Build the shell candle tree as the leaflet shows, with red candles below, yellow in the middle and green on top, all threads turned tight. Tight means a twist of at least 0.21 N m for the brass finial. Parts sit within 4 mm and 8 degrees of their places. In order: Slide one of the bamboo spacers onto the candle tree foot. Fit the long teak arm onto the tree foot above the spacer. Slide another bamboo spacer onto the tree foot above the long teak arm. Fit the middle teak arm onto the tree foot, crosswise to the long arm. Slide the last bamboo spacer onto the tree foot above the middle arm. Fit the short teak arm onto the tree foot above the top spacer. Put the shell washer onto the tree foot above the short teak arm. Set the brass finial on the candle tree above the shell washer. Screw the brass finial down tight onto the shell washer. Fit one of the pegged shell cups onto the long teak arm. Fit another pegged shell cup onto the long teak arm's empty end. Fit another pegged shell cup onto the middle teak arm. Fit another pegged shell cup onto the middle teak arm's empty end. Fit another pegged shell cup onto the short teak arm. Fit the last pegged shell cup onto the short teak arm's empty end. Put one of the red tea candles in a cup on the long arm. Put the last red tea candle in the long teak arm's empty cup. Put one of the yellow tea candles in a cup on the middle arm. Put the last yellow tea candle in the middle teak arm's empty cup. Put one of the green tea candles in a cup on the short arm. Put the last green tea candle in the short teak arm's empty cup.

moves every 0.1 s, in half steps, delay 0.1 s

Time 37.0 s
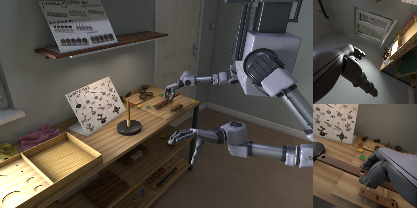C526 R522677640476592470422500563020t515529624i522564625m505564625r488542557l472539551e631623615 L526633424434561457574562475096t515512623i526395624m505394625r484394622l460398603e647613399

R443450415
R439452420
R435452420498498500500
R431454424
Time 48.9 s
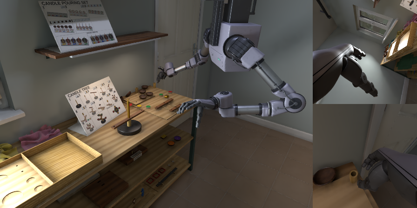C526 R505690771457590499498500600041t515519624i523575625m505575625r489540566l473538559e591616705 L540633487447561441578562495096t515512623i526395624m505394625r484394622l460398603e663613495

hold
hold
hold
R488510500
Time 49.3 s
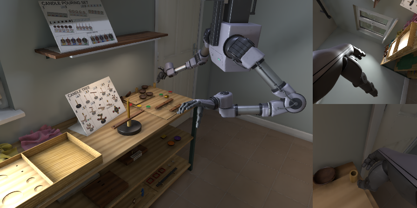C526 R505690771457590499498500600041t515519624i523575625m505575625r489540566l473538559e591616705 L540633487447561441578563495096t515512623i526395624m505394625r484394622l460398603e663613495

R476522499
R468536497
R467542499
R476538499
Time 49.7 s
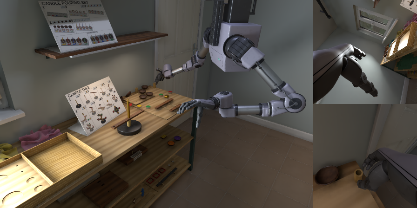C526 R500695771457590499498500600041t515519624i523575625m505575625r489540566l473538559e583620700 L540633487447561441578563495096t515512623i526395624m505394625r484394622l460398603e663613495

R484528499
R494516499
hold
hold
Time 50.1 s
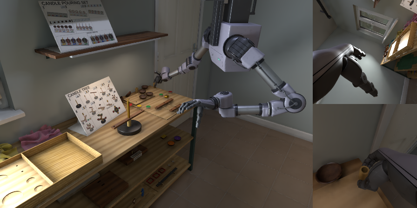C526 R497700771457590499498500600041t515519624i523575625m505575625r489540566l473538559e572623694 L540633487447561441578563495096t515512623i526395624m505394625r484394622l460398603e663613495

hold
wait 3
R500500498
hold
hold
